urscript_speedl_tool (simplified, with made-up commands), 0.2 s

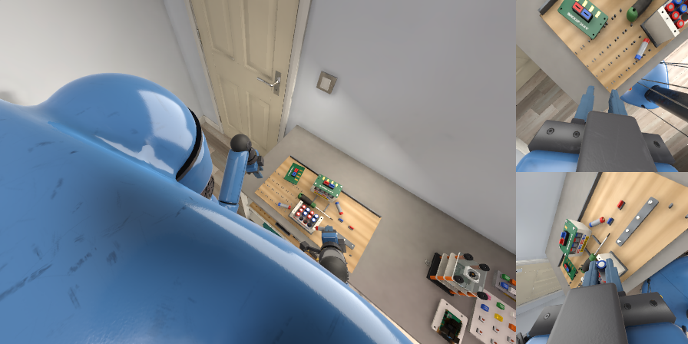R 286 719 121, 34 73 60, 19 57 -80, 17. L 8 717 390, 32 95 -2, -6 0 -100, 30. Base. Camera 874, 0 88 48, 100 0 0

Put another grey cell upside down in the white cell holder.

right: speedl(in_tool([-0.036, -0.064, -0.011, 0.41, 0.31, -1.20]), a=5)
right: rq_move(255)
left: speedl(in_tool([0.000, 0.000, 0.000, 0.00, 0.00, 0.00]), a=5)
left: rq_move(175)
set_base([0.000, 0.000, 0.00])
